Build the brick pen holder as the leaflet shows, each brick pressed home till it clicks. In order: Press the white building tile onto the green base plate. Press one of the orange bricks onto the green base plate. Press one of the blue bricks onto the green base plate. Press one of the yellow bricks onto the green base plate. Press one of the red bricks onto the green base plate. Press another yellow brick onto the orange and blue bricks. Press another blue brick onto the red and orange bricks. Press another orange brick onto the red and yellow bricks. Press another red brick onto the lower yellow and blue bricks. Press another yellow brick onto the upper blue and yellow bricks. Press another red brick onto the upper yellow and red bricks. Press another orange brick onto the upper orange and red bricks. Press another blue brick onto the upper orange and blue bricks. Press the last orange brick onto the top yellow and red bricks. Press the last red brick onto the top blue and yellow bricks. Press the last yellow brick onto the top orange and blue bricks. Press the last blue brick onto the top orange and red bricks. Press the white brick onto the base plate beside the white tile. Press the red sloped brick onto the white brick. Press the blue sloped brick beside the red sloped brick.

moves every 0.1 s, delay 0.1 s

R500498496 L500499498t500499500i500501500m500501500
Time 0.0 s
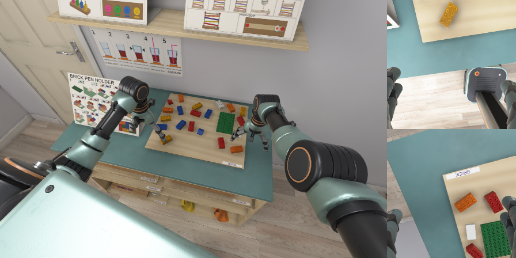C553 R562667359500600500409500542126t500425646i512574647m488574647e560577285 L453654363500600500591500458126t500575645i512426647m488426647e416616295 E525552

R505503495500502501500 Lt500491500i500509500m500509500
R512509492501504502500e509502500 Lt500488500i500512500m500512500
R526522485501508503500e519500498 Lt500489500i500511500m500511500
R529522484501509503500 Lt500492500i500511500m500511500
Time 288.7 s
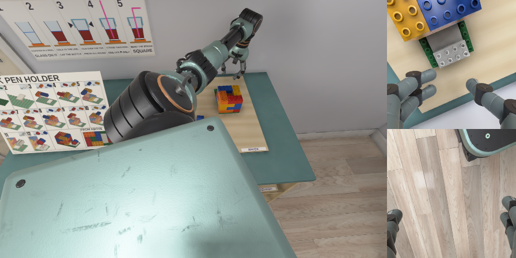C556 R575712169500600500501500600126t500425646i512574647m488574647e507622143 L543638423487599504411486543038t500528646i512472647m488472647e502587359 E571555

L500503501502548500500
L500502501502545500500
L501501500501533500500
L501501500501521500500
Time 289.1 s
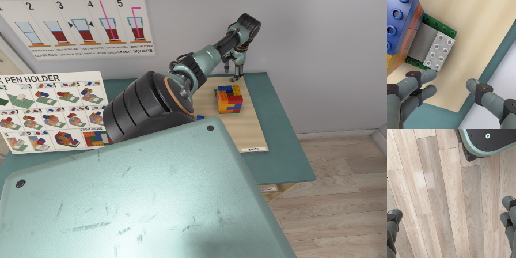C556 R575712169500600500501500600126t500425646i512574647m488574647e507622143 L544640425493599514459484590038t500528646i512472647m488472647e494590359 E571555

L500501499501510500500
hold
hold
hold
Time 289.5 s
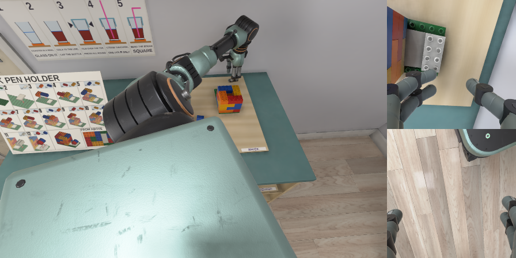C556 R575712169500600500501500600126t500425646i512574647m488574647e507622143 L545641425496598517478483596038t500528646i512472647m488472647e491590359 E571555

L499498499 B500499503
B500497513
B499495528
B499492543
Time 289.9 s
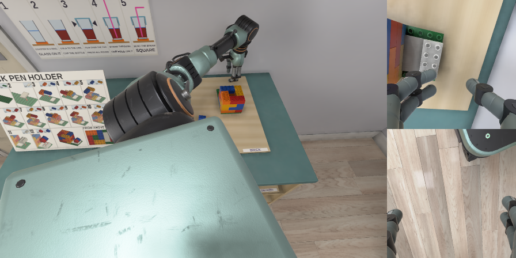C556 R575712169500600500501500600126t500425646i512574647m488574647e506622143 L545641425495599517477483596038t500528646i512472647m488472647e493590359 E571555

B499490555
B499488564
B499487570
B499486574
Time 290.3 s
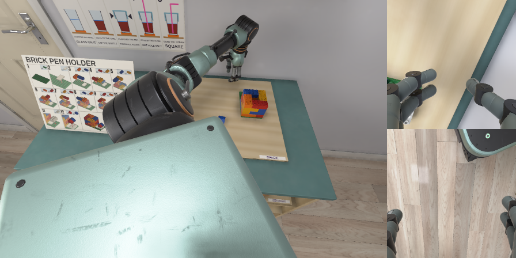C556 R575712169500600500501500600126t500425646i512574647m488574647e505622143 L545641425495599517477483596038t500528646i512472647m488472647e495590359 E571555

B499487574
B499488569
B499488564
B499490554
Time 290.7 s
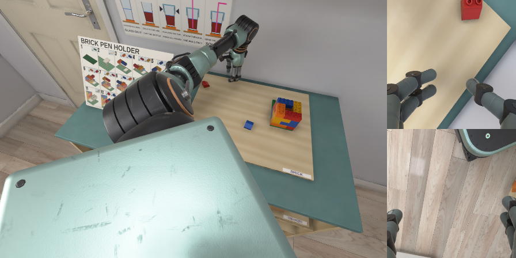C556 R575712169500600500501500600126t500425646i512574647m488574647e505622143 L545641425496599517477483596038t500528646i512472647m488472647e495590359 E571555

B499493541
B499495526
B499498512
hold
